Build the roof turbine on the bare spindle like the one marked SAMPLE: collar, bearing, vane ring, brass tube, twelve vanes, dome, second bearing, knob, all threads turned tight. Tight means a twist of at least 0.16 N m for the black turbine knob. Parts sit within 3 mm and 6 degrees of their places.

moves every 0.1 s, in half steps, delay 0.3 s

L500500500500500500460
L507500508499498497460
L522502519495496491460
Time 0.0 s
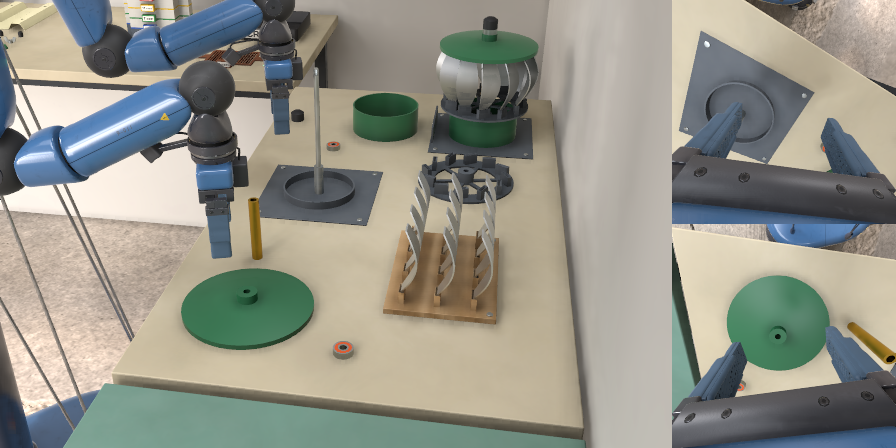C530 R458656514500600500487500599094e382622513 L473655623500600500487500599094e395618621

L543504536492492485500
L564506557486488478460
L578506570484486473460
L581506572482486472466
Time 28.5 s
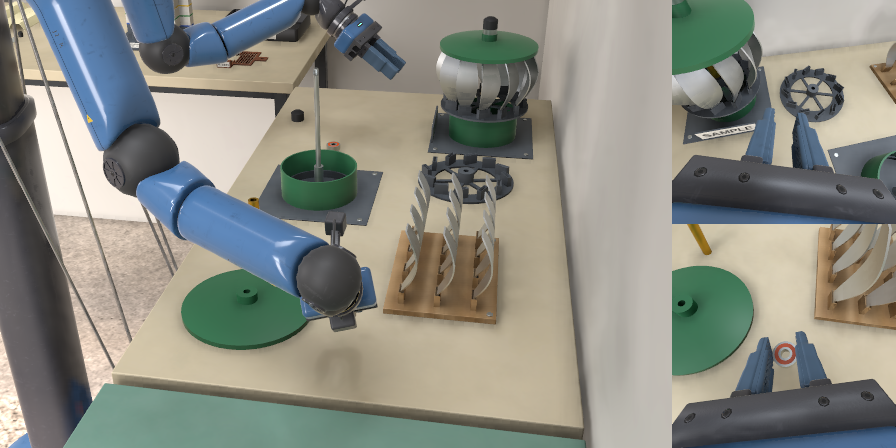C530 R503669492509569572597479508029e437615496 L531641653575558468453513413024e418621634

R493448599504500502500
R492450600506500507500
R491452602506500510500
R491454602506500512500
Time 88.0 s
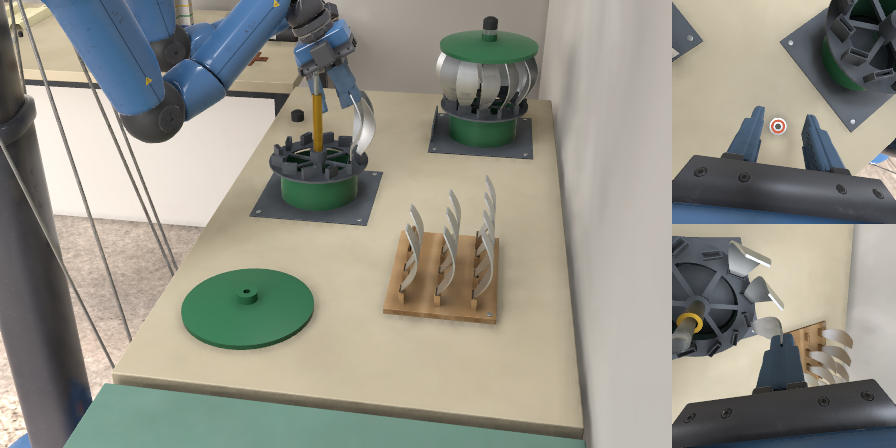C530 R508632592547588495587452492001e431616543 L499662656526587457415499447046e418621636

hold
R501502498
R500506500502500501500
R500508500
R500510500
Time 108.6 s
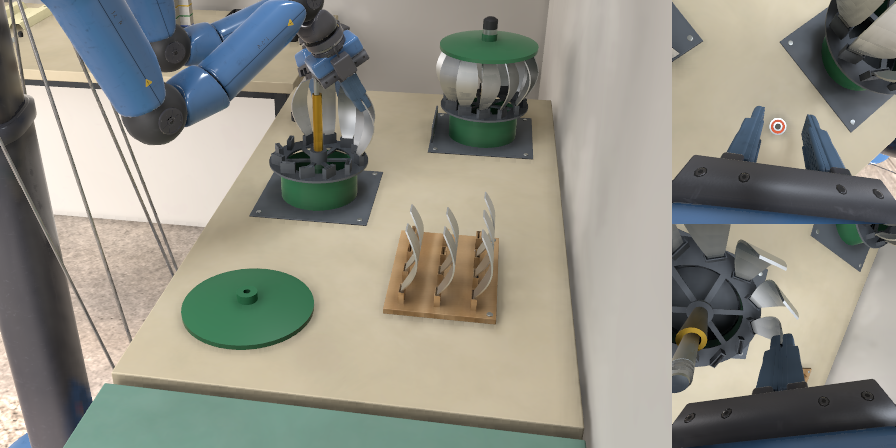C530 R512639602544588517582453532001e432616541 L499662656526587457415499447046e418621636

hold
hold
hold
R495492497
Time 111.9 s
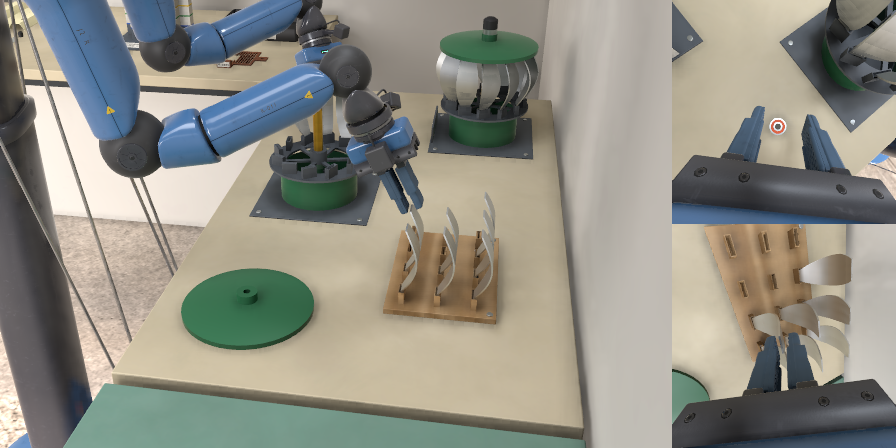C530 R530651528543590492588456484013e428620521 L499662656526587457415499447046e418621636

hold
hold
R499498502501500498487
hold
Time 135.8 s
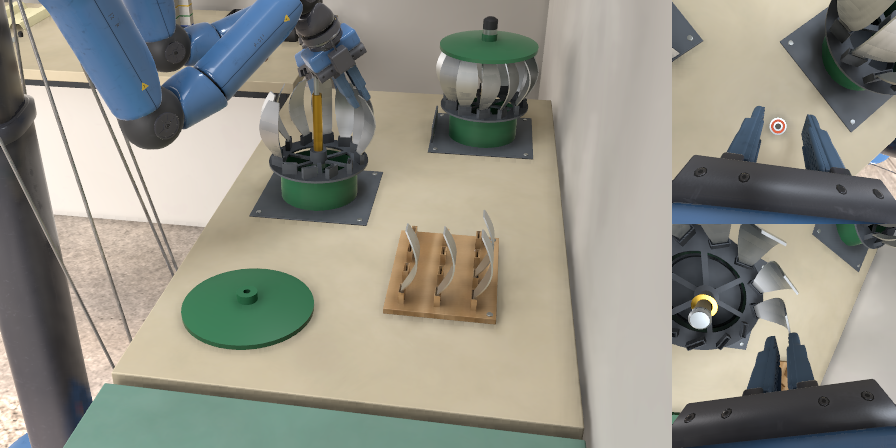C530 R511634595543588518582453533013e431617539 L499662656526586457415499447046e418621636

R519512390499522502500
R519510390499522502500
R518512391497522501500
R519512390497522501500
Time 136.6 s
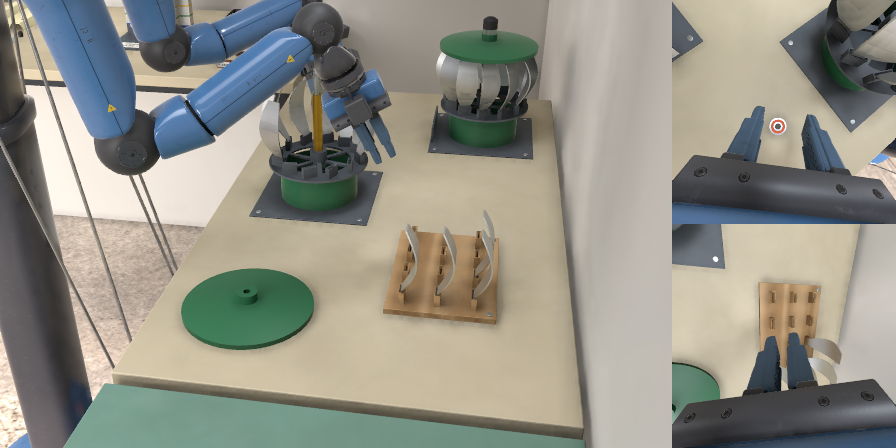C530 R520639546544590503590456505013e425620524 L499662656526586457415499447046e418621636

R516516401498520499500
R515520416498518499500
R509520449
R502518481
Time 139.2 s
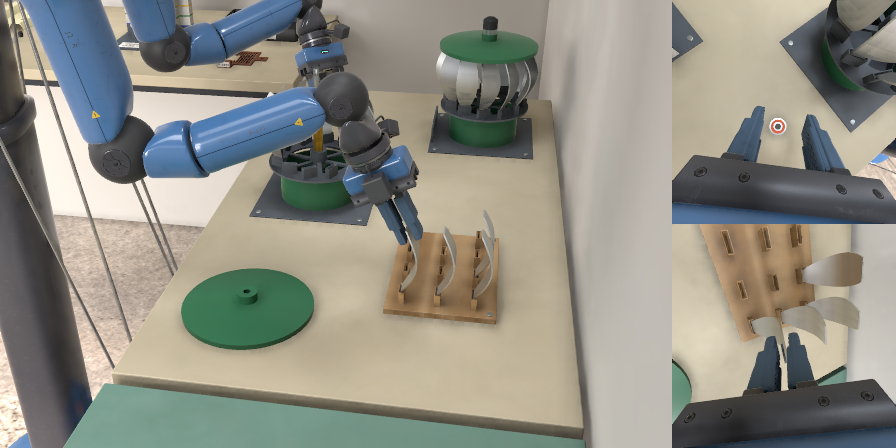C530 R528655512543590492588456484013e425621518 L499662656526587457415499447046e418621636

R500484500
R501470498
R500456504
R494452531
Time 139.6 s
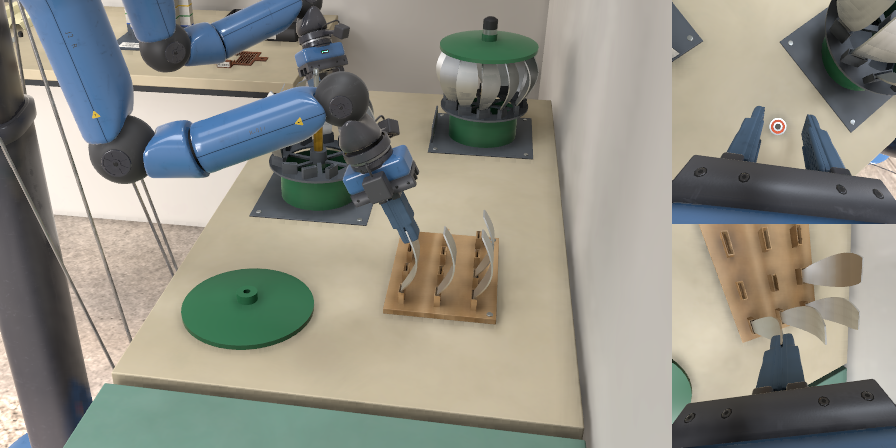C530 R528655513543590492588456484001e425621518 L499662656526587457415499447046e418621636

R488454563500498500500
R480464588499496497500
R476474602499496497500
R475478605501496498500
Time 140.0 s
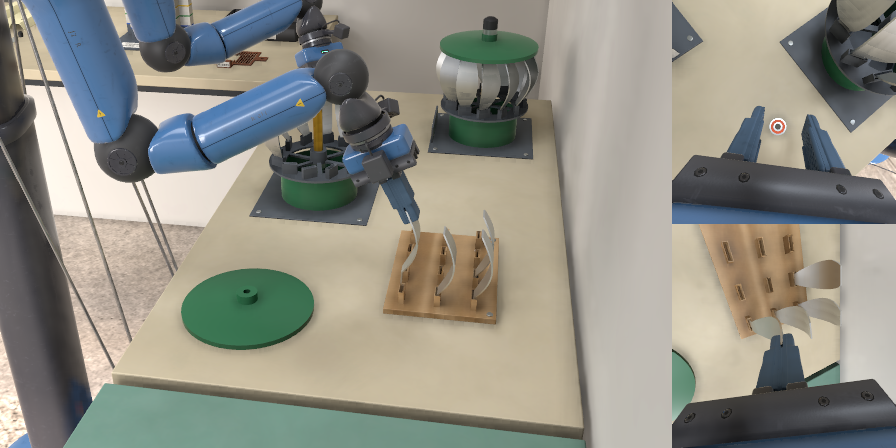C530 R528646515543590492588456484001e427620519 L499662656526587457415499447046e418621636

R475478605501496498500
R476478606501496498500
R477478604500496500500
R477478604500496500500
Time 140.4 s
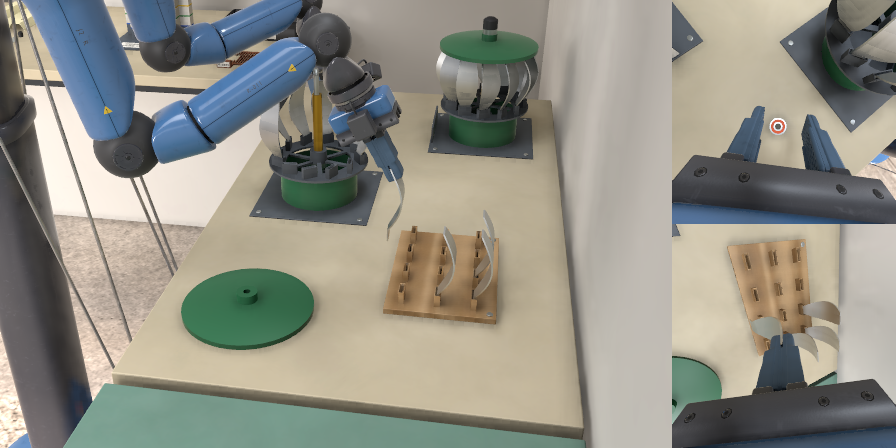C530 R523640536545589493588454487001e426620523 L499662656526587457415499447046e418621636

R475480605501496498500
R474480607501496498500
R475482603501496498500
R480490590
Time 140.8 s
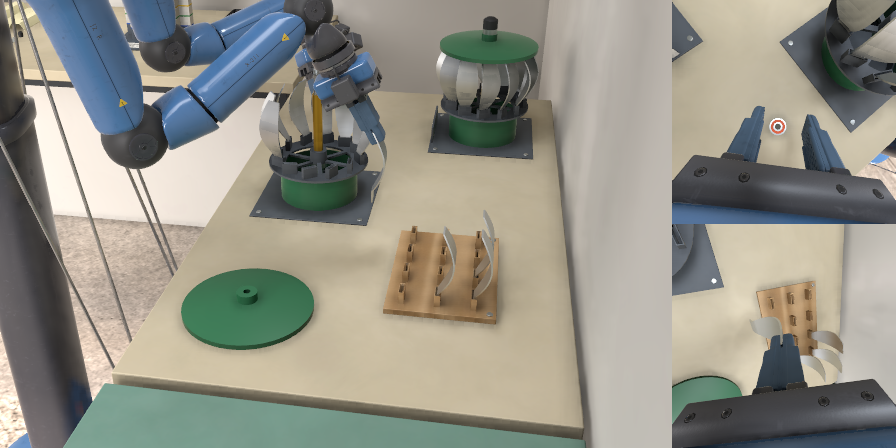C530 R517635559546589494588453490001e427620529 L499662656526587457415499447046e418621636

R483498574
R487504556
R488506543
R493504530
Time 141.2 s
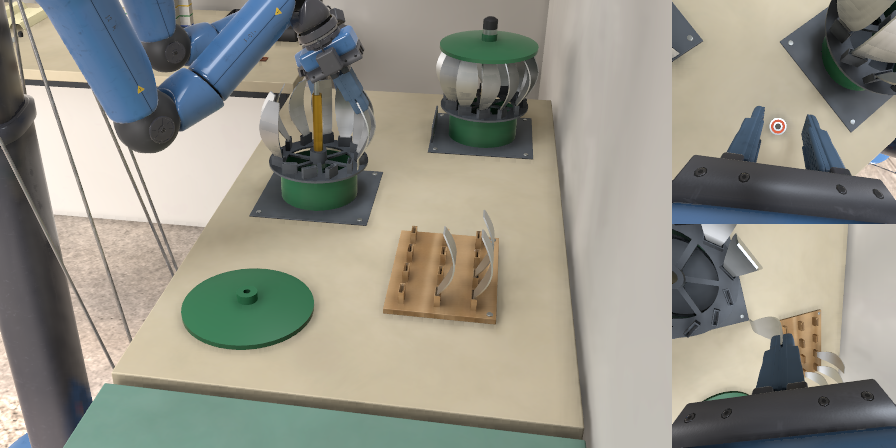C530 R511631582548588495587452492001e430617538 L499662656526587457415499447046e418621636

R496500518
R497500507
hold
R500500500
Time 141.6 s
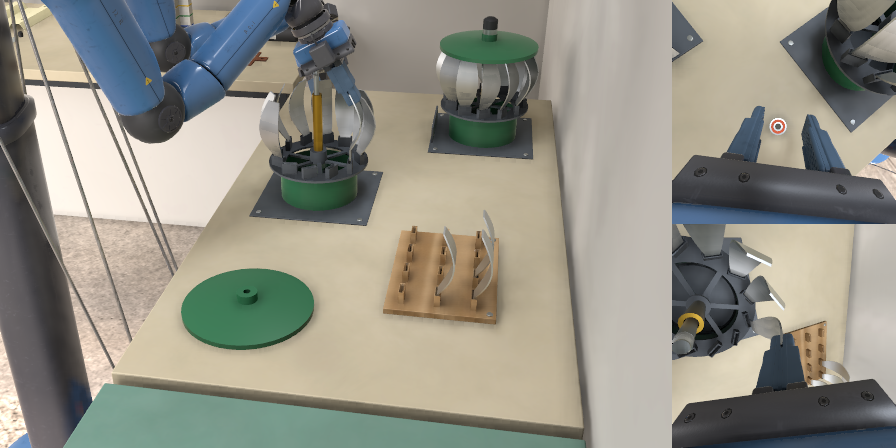C530 R508632592547588495587452491001e431616543 L499662656526587457415499447046e418621636

hold
hold
R500504500
R500508500
R501508498
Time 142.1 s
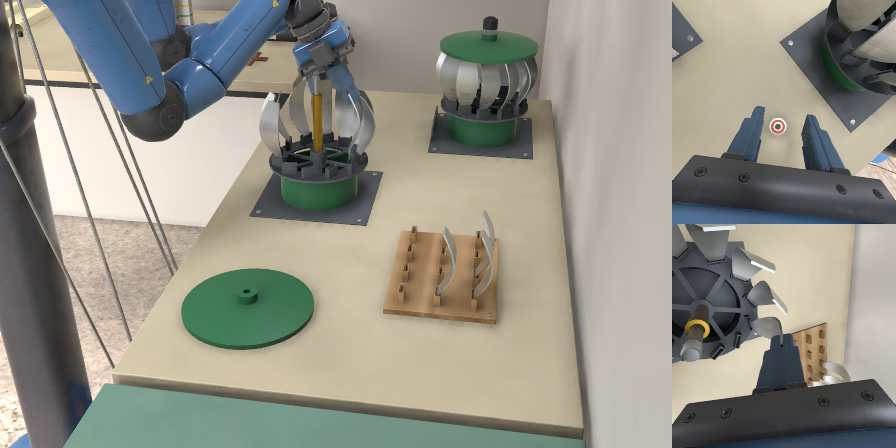C530 R508632593547588496588452491001e431616543 L499662656526587457415499447046e418621636

R501510498
R500518500
R500524500
R500520500
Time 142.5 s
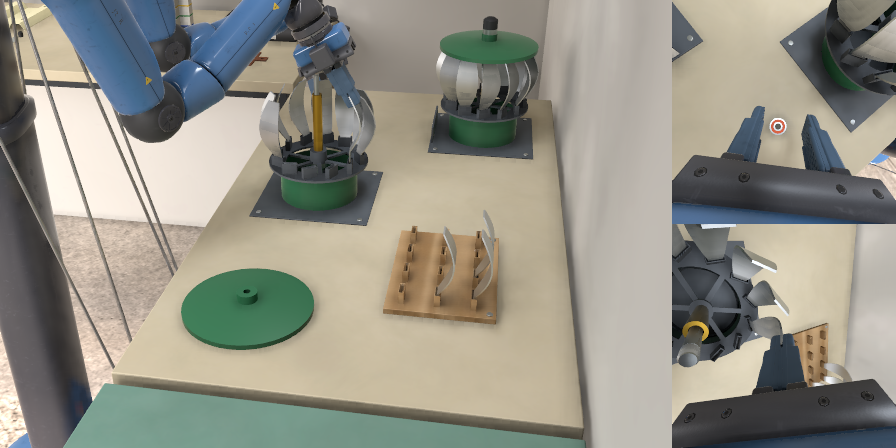C530 R508634593547588496587452491001e431616543 L499662656526587457415499447046e418621636

R498514499
hold
hold
R500500500
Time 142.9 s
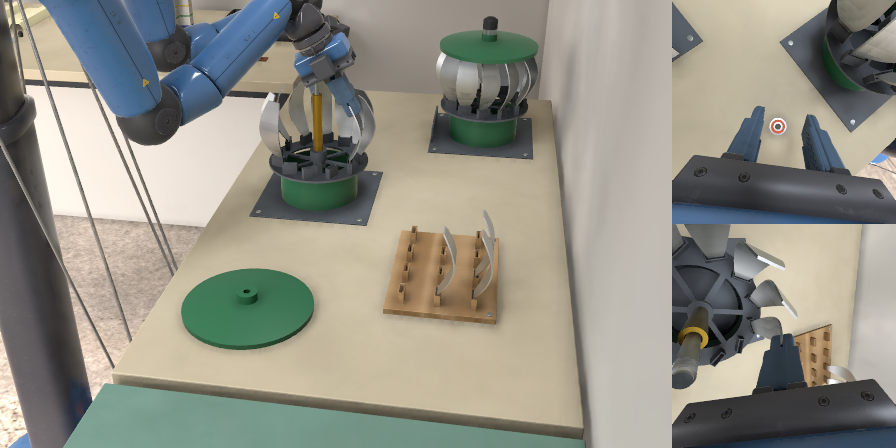C530 R508638593547588496588452491001e430617542 L499662656526587457415499447046e418621636

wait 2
R503500504499494502500
R505500509500488500500
R508500515500478500500
R513500519500468500500
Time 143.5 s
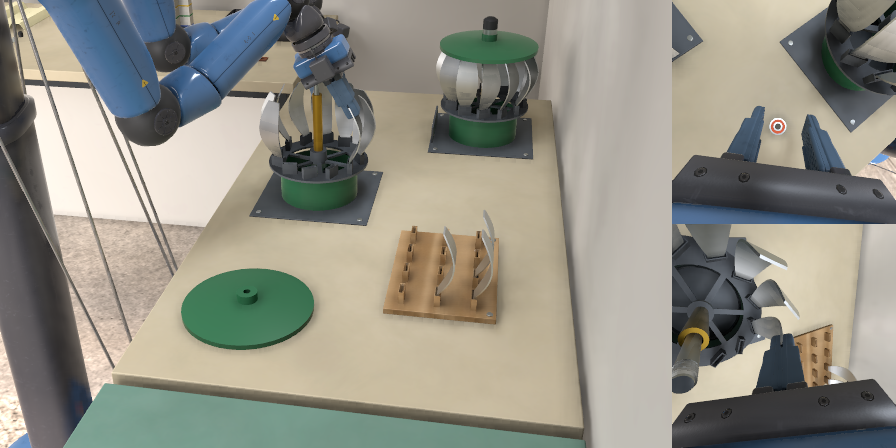C530 R508639593547588496588452491001e429617541 L499662656526587457415499447046e418621636

R513500524500462500500
R510500525500462500500
R508500526502464501500
R506500525502466501500
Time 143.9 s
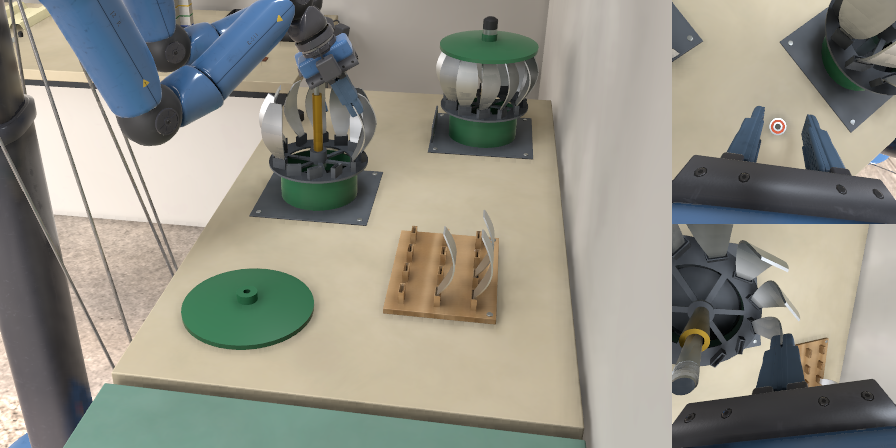C530 R510639596547588503588453506001e430617541 L499662656526587457415499447046e418621636

R504500520500474500500
R502500514500484500512
R501500507500492500500
hold
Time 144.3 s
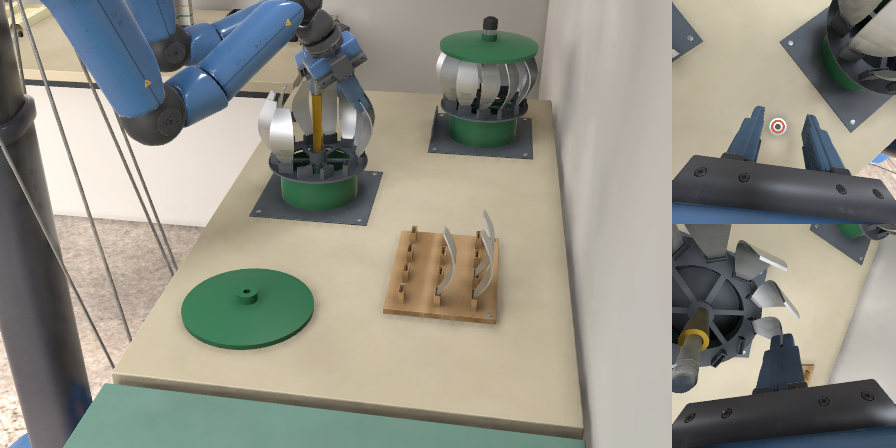C530 R512639601545588515584453527001e432616541 L499662656526587457415499447046e418621636

hold
hold
hold
R498498499
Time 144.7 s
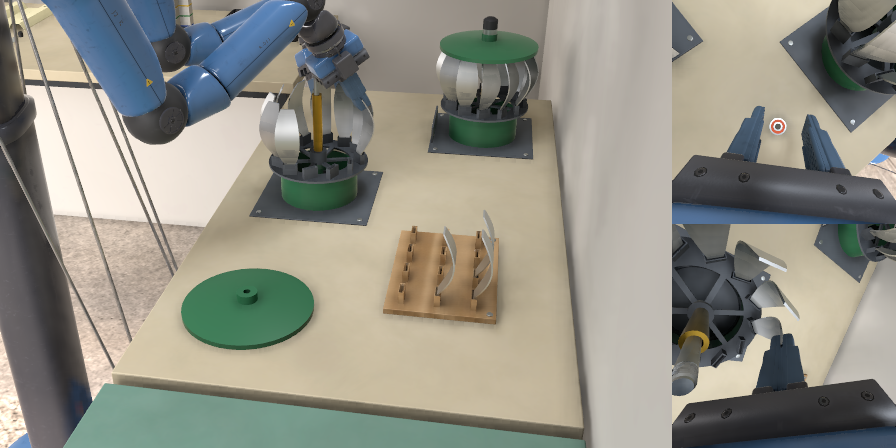C530 R512639603543588520580453537004e432616541 L499662656526587457415499447046e418621636

R495492497
R491484496
R486470493
R484460486
R505472456499508502500
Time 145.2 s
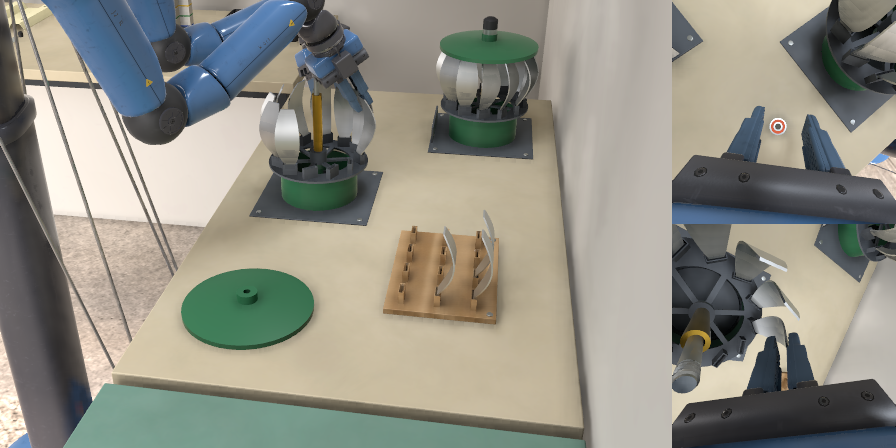C530 R512639603543588520580453537013e432616541 L499662656526587457415499447046e418621636

R531492424500516504500
R548506408500520504500
R556512405499520502500
R557516403499520502500
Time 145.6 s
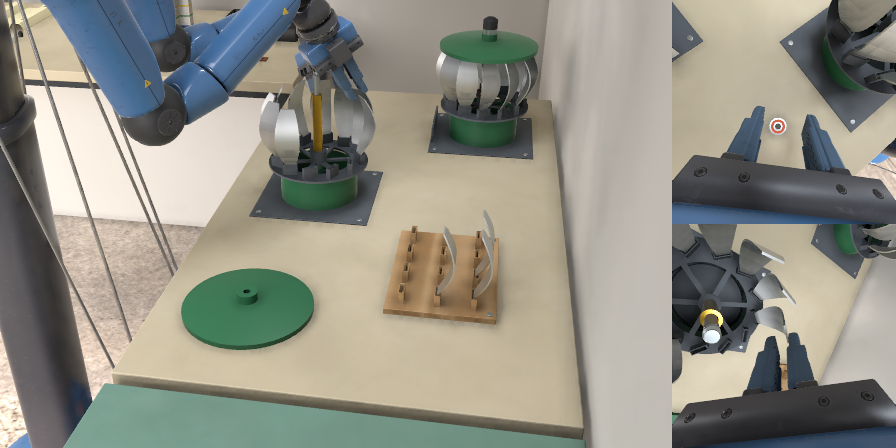C530 R510632598543588518581453535013e432616540 L499662656526586457415499447046e418621636

R556516405499522502500
R556514405499522502500
R556514405497520501500
R556514405498520499500
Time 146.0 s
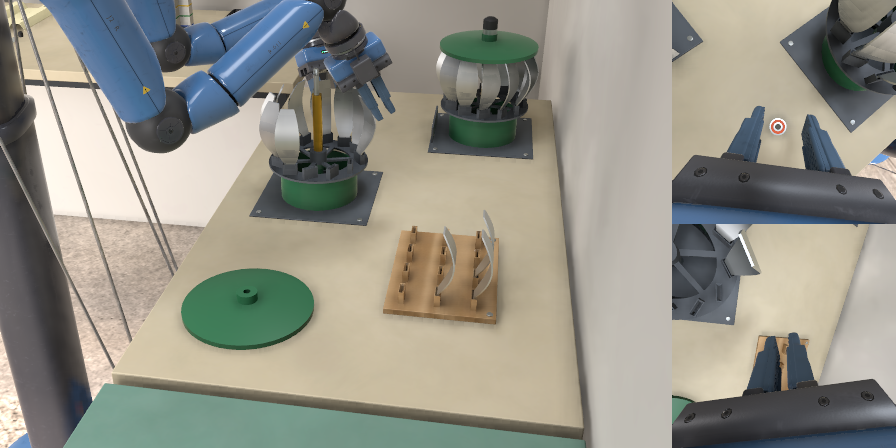C530 R521634581543589513586455524013e435617534 L499662656526587457415499447046e418621636

R557514403500522500500
R557514403500522500500
R556514405498522499500
R553514406498522499500
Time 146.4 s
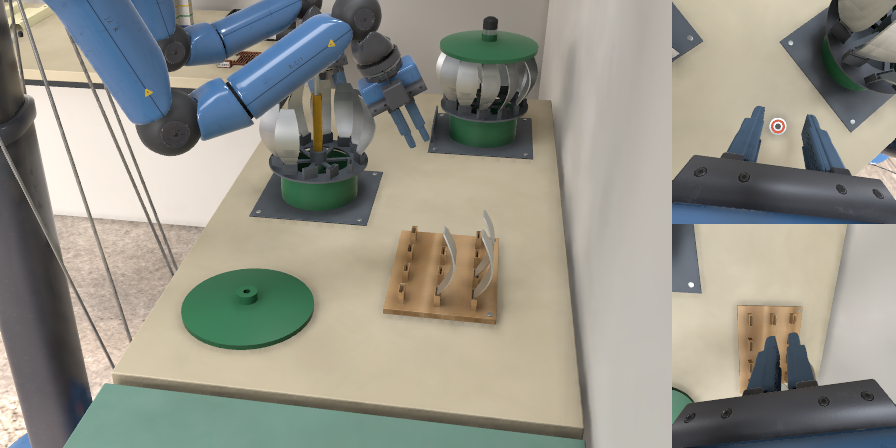C530 R535638557543590505590456508013e440616530 L499662656526586457415499447046e418621636

R552514409498520499500
R545518424498516499500
R534522443499514497500
R518520467
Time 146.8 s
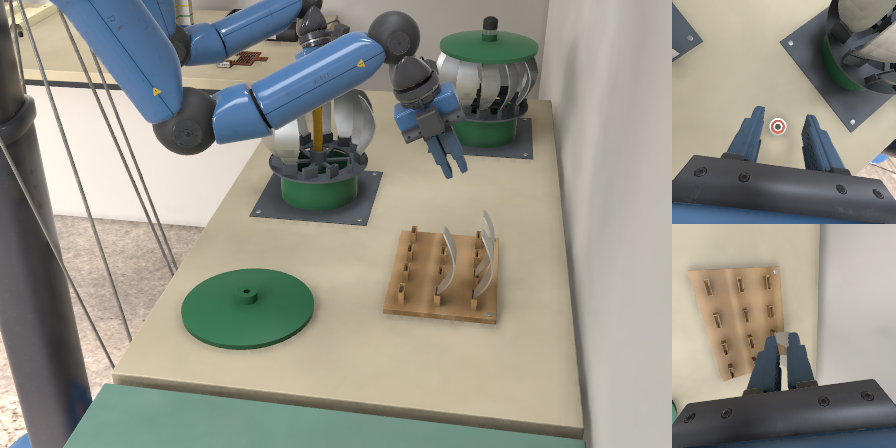C530 R549641536543590497590457493013e448613525 L499662656526587457415499447046e418621636

R505516489
R500508500500500500500
hold
hold
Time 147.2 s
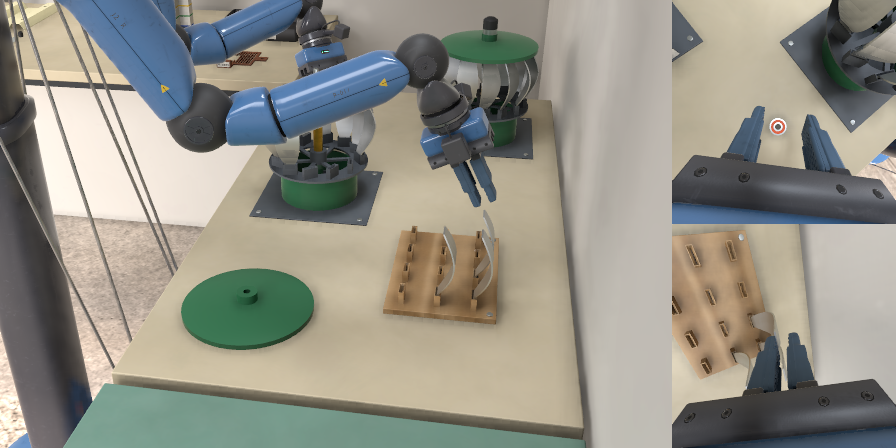C530 R556646523543590493588456484013e453610522 L499662656526587457415499447046e418621636

hold
R497508501
R497516501
R503526499
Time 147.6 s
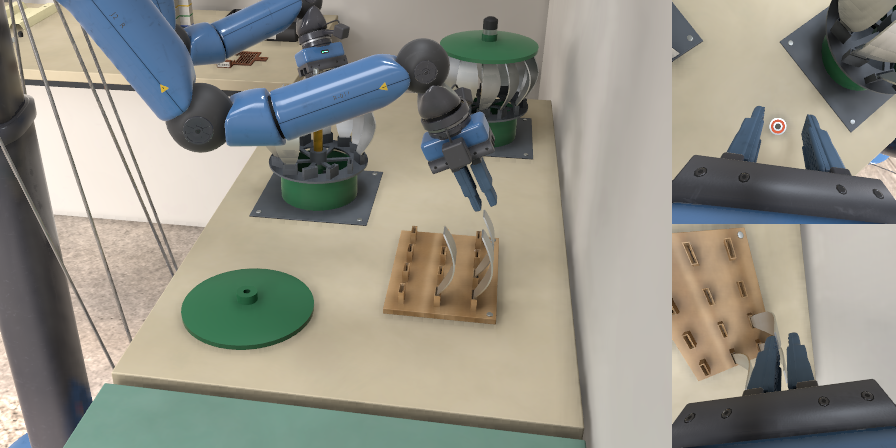C530 R556647523543590493588456484013e453610522 L499662656526587457415499447046e418621636

R505534498
R508528497
R507516499
R504506500
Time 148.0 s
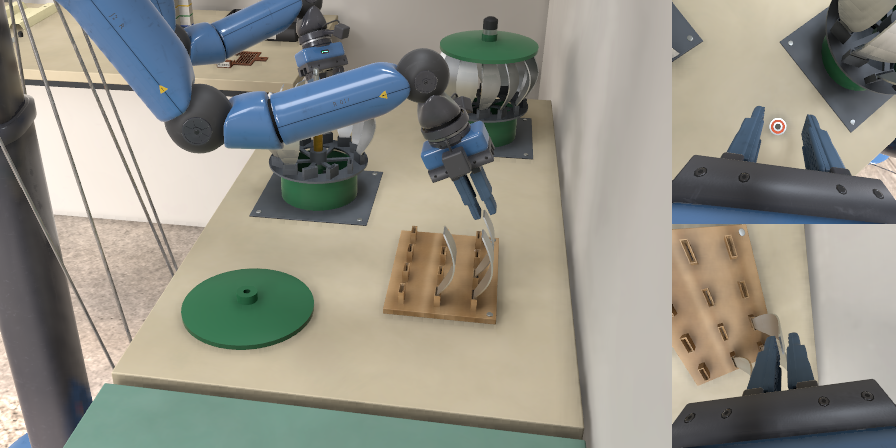C530 R557651523543590493588456484013e452611522 L499662656526587457415499447046e418621636

hold
hold
R498498499500500500487
hold
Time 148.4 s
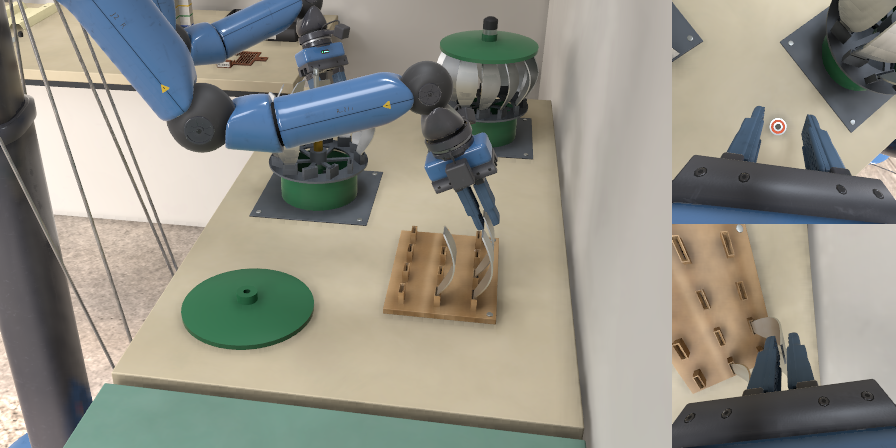C530 R558655523543590493588456484013e453610521 L499662656526587457415499447046e418621636

R500500500
hold
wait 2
R500498500
R500492500
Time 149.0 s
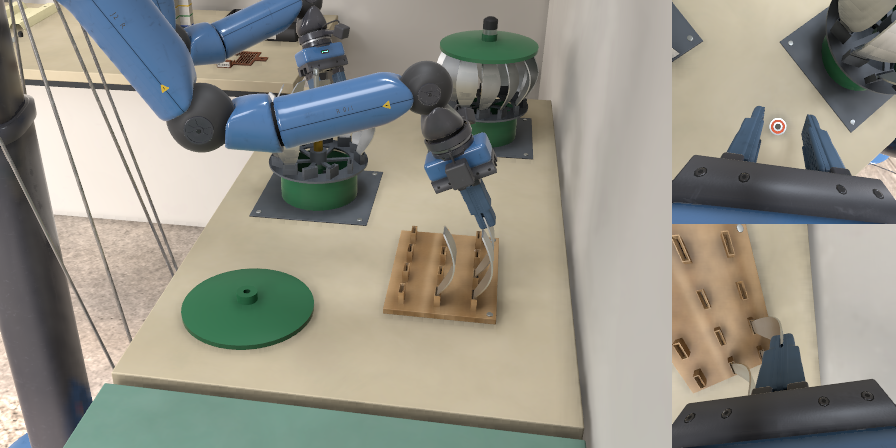C530 R558655522543590493588456484002e453610521 L499662656526587457415499447046e418621636

R500482500
R503464499
R498450504
R478450532
R457460564498498499500
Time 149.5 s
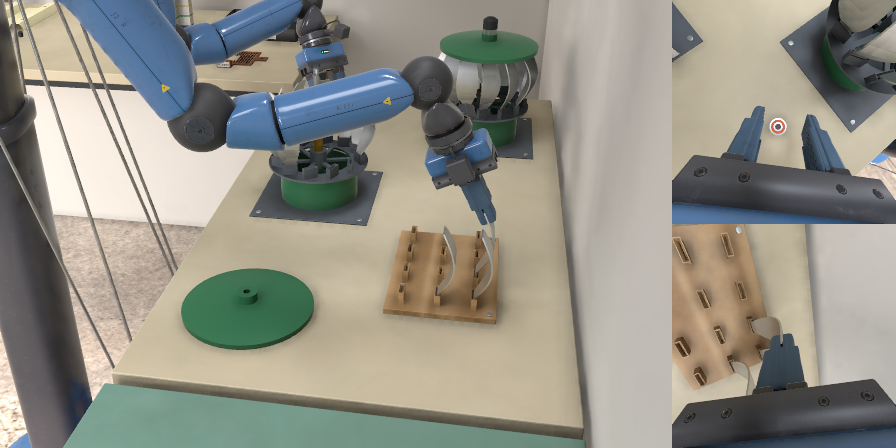C530 R558652523543590493588456484001e453610521 L499662656526587457415499447046e418621636

R446470581498496499500
R440476589500496500500
R438480590501496498500
R440480589501494498500
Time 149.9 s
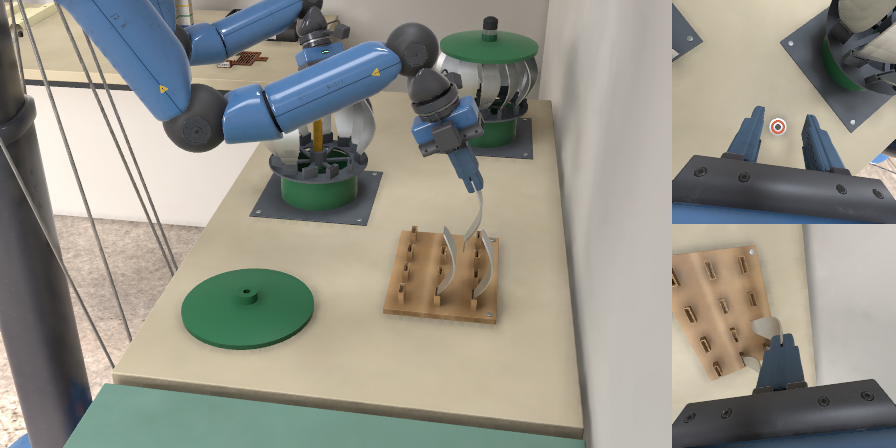C530 R552642532544589492588455486001e451611524 L499662656526587457415499447046e418621636

R440480589
R439480591500496500500
R439480591499496497500
R438480590501496498500
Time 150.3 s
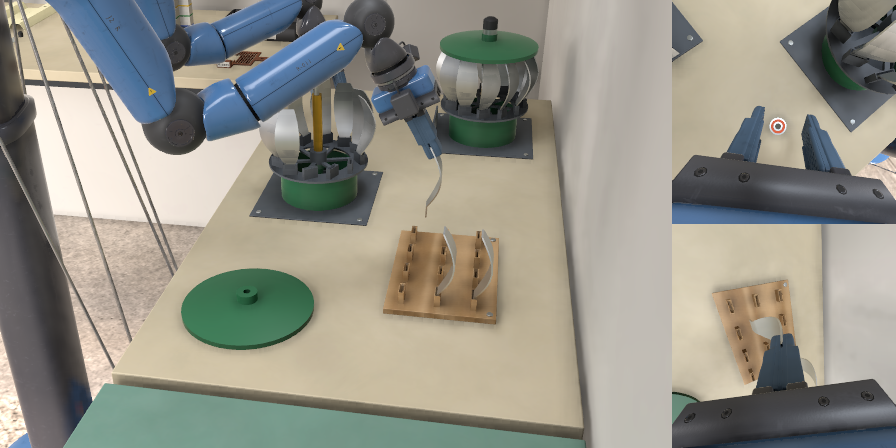C530 R538637551545589494588454489001e442615529 L499662656526587457415499447046e418621636

R438480590500494500500
R441482587
R448490577501498498500
R456496565501498498500
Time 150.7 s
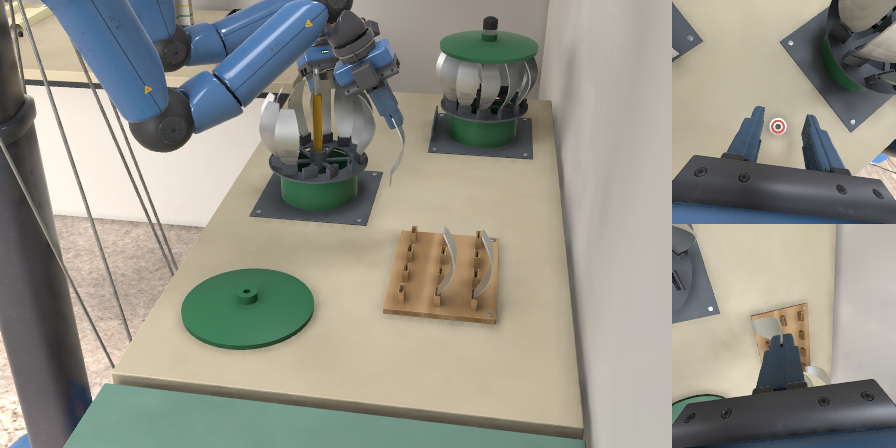C530 R524633571547588495588453491001e436616535 L499662656526587457415499447046e418621636

R464502554
R471506544
R479506530
R489504519
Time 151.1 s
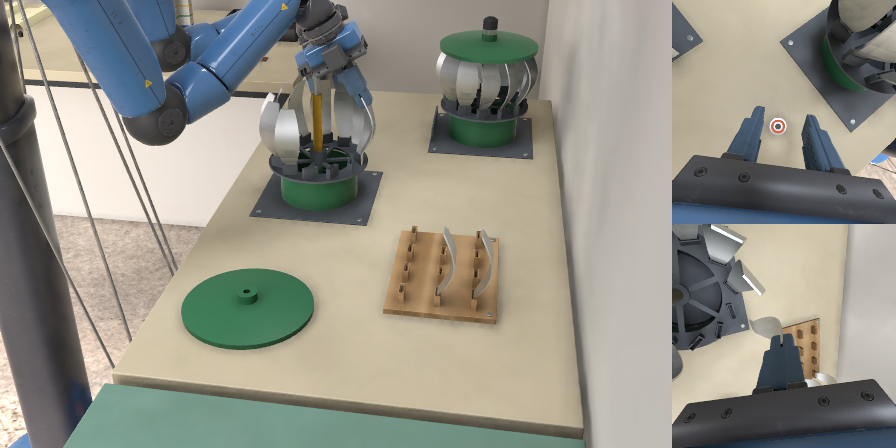C530 R512631587548588496588452493001e432616540 L499662656526587457415499447046e418621636

R496502509
hold
hold
R498502499502500501500
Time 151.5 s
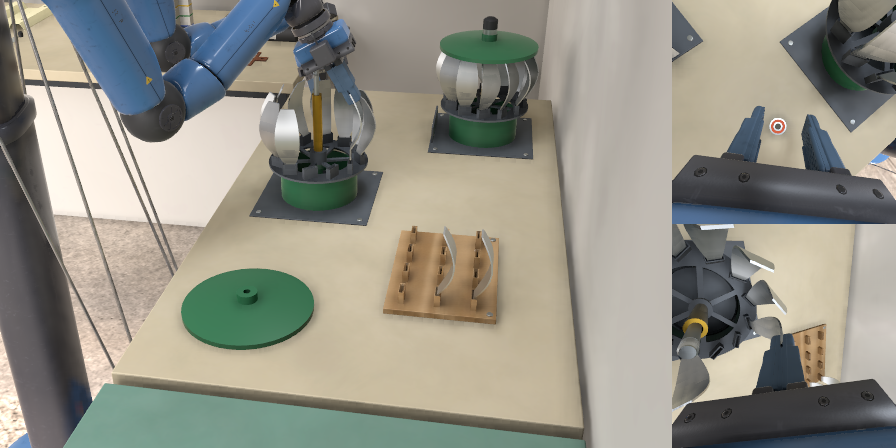C530 R508632593548588496588452493001e431616543 L499662656526587457415499447046e418621636

R498504499
R501506498
R500510500
R500518500
R500522500
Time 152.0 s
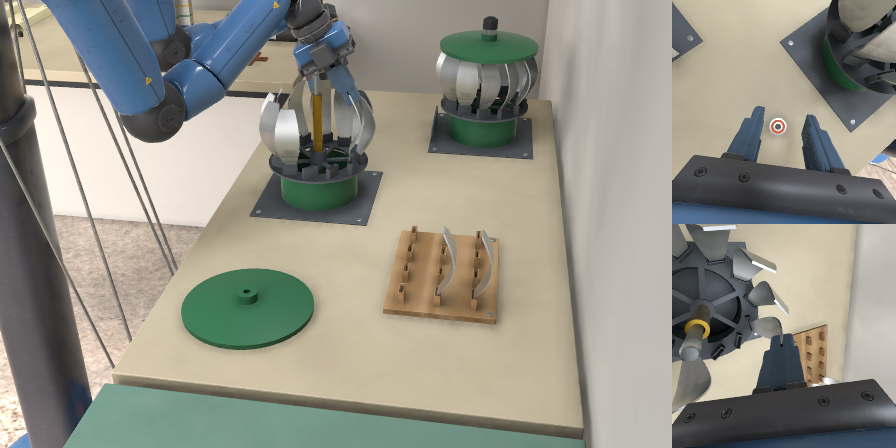C530 R508633593547588497588453493001e431616543 L499662656526587457415499447046e418621636

R500520500
R498514499
R498508499
hold
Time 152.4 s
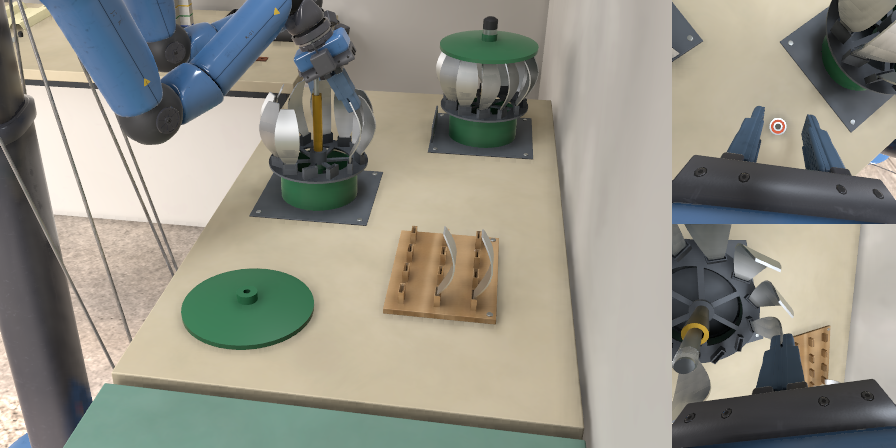C530 R508637593547588497588453493001e430616542 L499662656526587457415499447046e418621636

hold
hold
R503498504500494500500
R506498507500488500500
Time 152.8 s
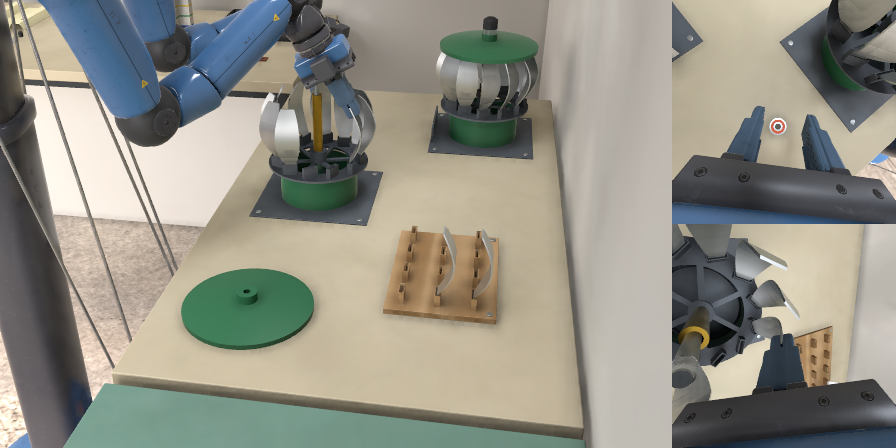C530 R508639593547588497588453493001e429617541 L499662656526587457415499447046e418621636

R509498513500478500500
R511500519500470500500
R510500525500464500500
R510500527500462500500
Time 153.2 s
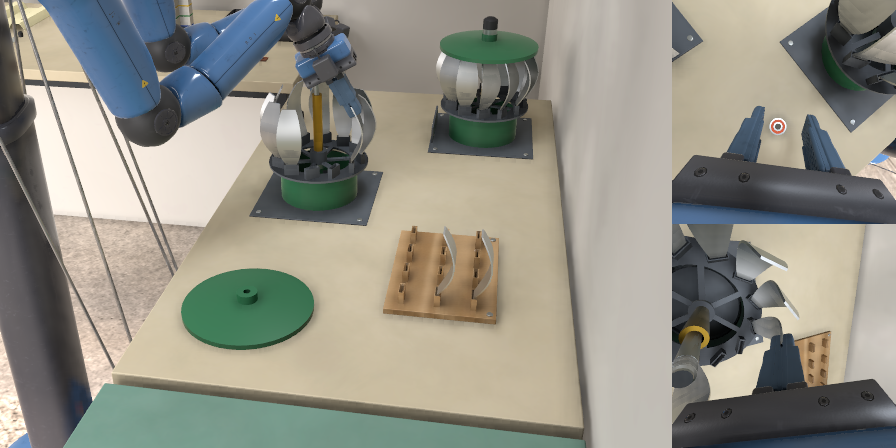C530 R509639594547588500588453499001e430617541 L499662656526587457415499447046e418621636

R510500527500464500500
R507498523501466498500
R503498517503474499500
R501498512502484501512
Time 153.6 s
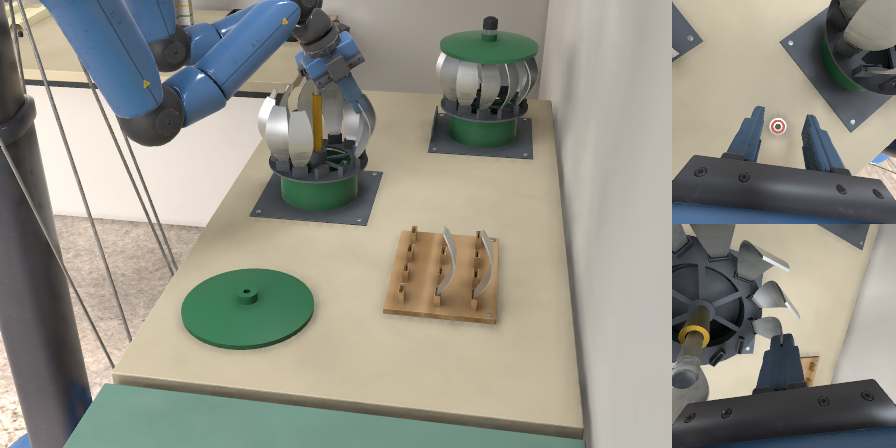C530 R511639599546588511586453520001e431616541 L499662656526587457415499447046e418621636

hold
R501500503500498500500
R500500500
hold
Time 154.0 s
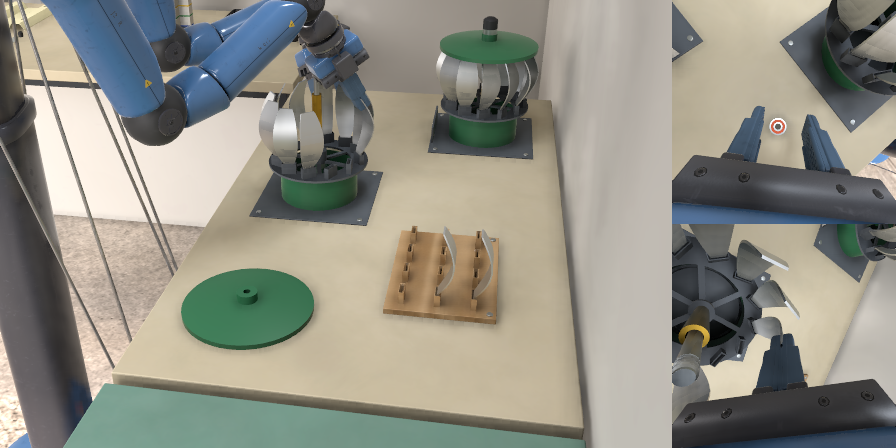C530 R512639603543588521580453537001e432616540 L499662656526587457415499447046e418621636

hold
R500498500
R496490498
R491480496
R483466490
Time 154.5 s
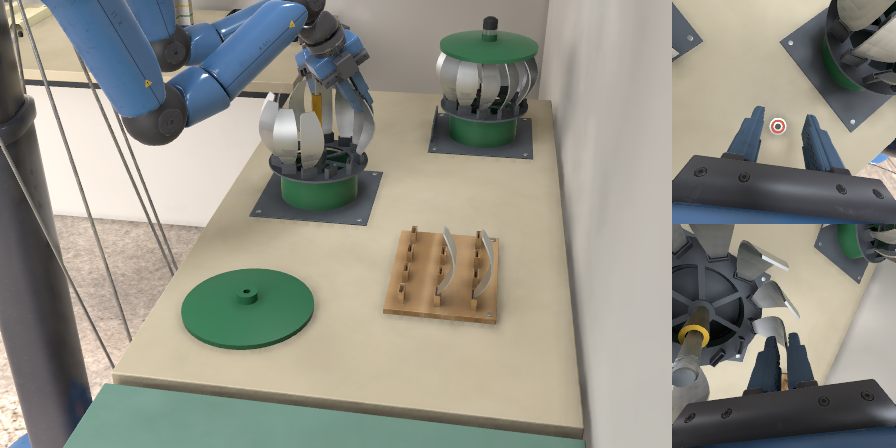C530 R512639603543588521580453537013e432616540 L499662656526587457415499447046e418621636

R481458480500502500500
R500474445499510502500
R523498409498516504500
R533512394498520504500
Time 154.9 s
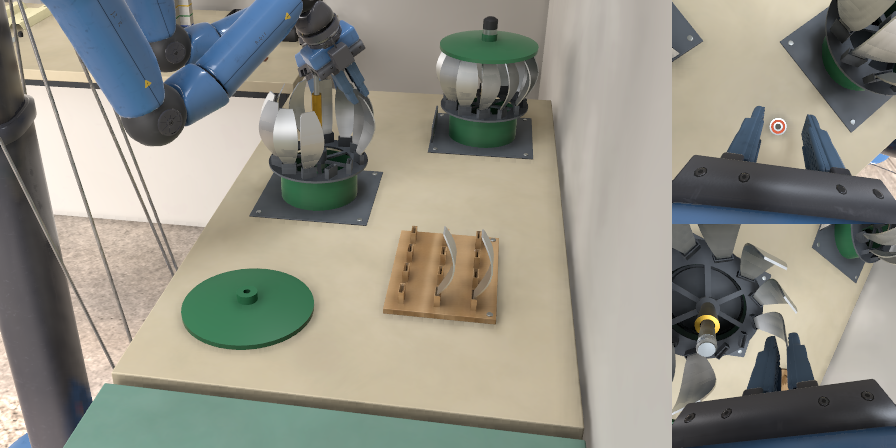C530 R510633601543588521580452537013e432616540 L499662656526587457415499447046e418621636

R535516393499520502500
R534518395499520502500
R534516395499520502500
R534514395499522502500
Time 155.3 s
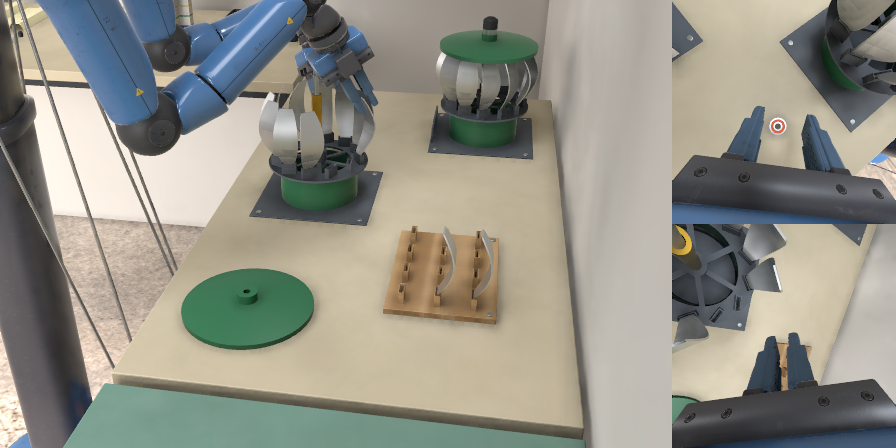C530 R515633582543589515585454527013e431618535 L499662656526586457415499447046e418621636

R534514396499522502500
R536516395497520501500
R537516394497520501500
R535514393499522502500
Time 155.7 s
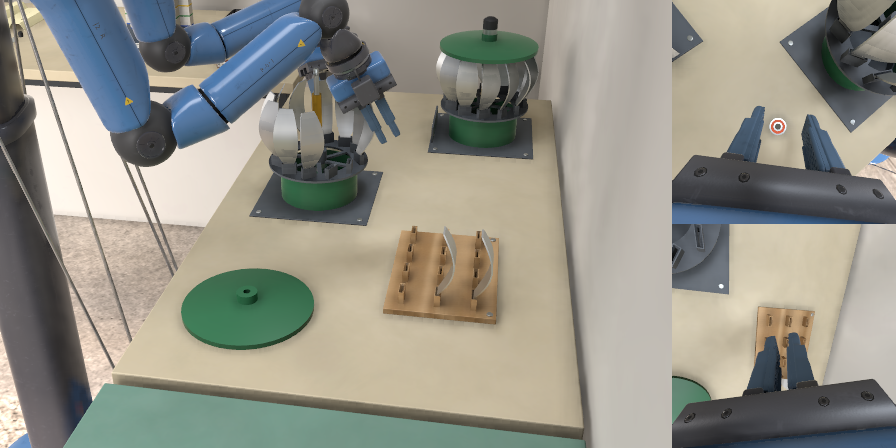C530 R523636559543590508589456513013e431619528 L499662656526586457415499447046e418621636

R534514395500520500500
R534514396498520499500
R533516398498520499500
R530518408498518499500
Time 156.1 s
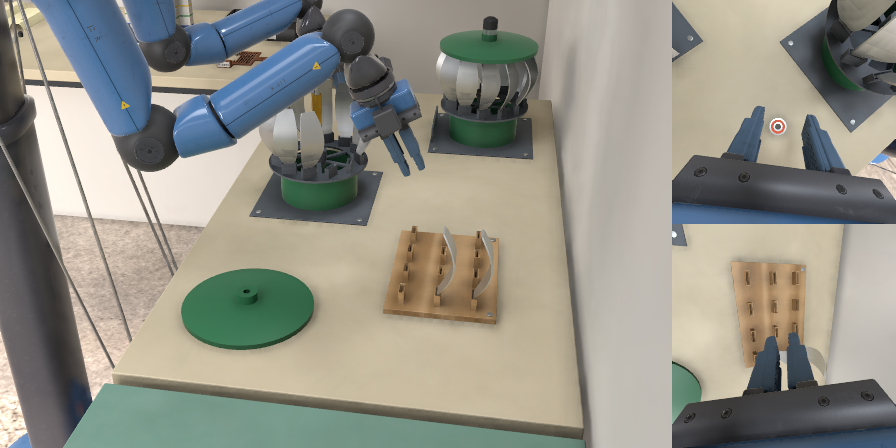C530 R530639538543590502590457501013e433618523 L499662656526587457415499447046e418621636

R524522425498516499500
R516522457
R505518485
R500510500
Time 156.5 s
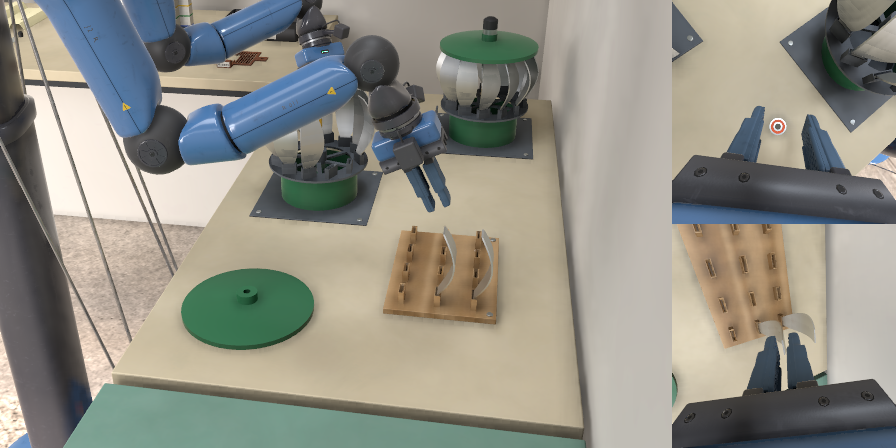C530 R539644514543590494589457487013e438617518 L499662656526587457415499447046e418621636

hold
hold
hold
R498506499500502500500
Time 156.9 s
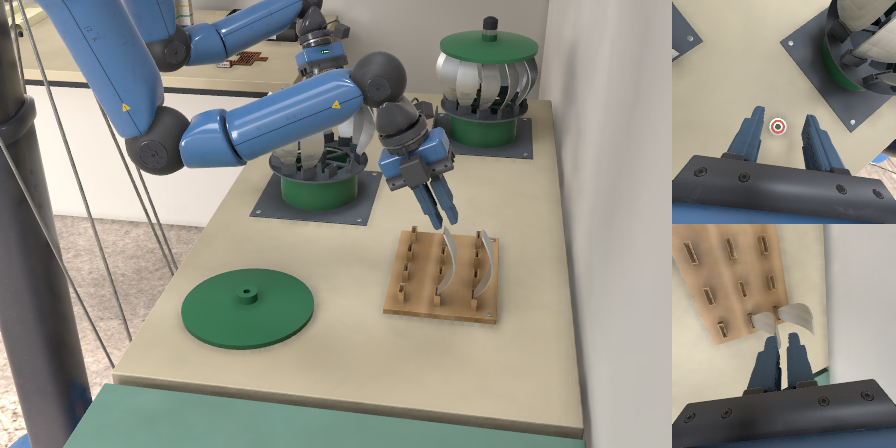C530 R540647510543590493589457485013e439617517 L499662656526587457415499447046e418621636

R496516498
R500526500
R507532499
R507526499
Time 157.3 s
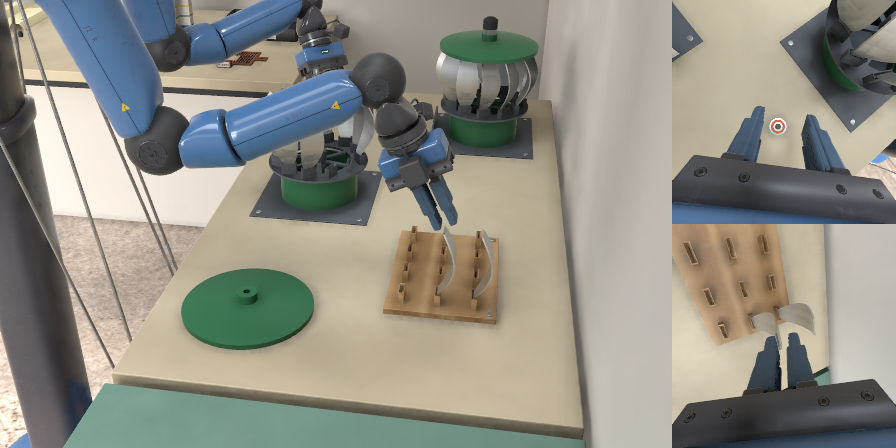C530 R540648510543590493589457484013e438617517 L499662656526587457415499447046e418621636

R505516498
R504508500
hold
R500498500
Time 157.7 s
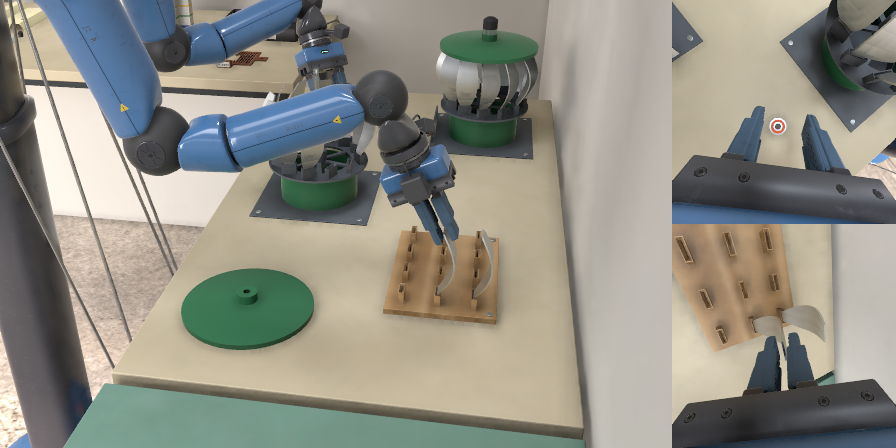C530 R541654510543590493589457484013e438617517 L499662656526587457415499447046e418621636

R498498499498500499487
hold
hold
hold
hold
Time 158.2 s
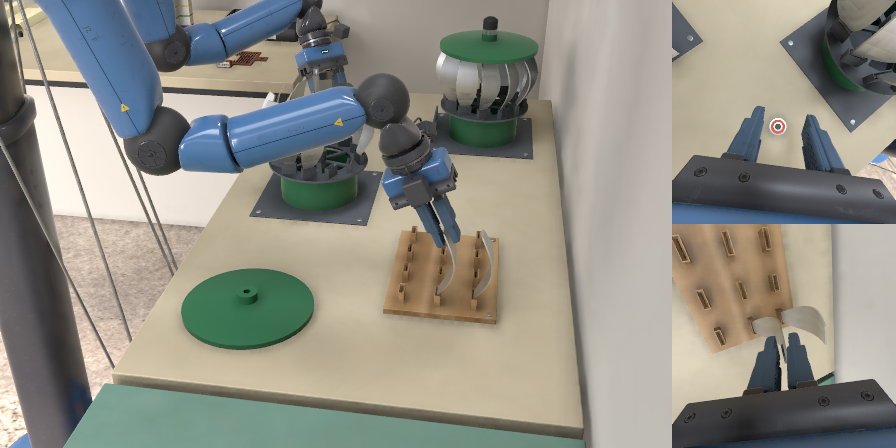C530 R542655510543590492588456484013e438617517 L499662656526587457415499447046e418621636

hold
R500498500
R500490500
R500478500
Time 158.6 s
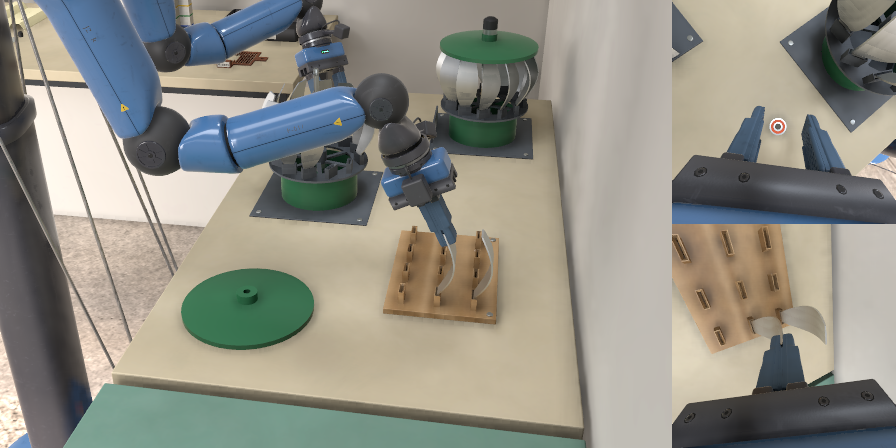C530 R542655510543590492588456484001e438617517 L499662656526587457415499447046e418621636

R502460501
R498446508
R485450541501498498500
R470464578
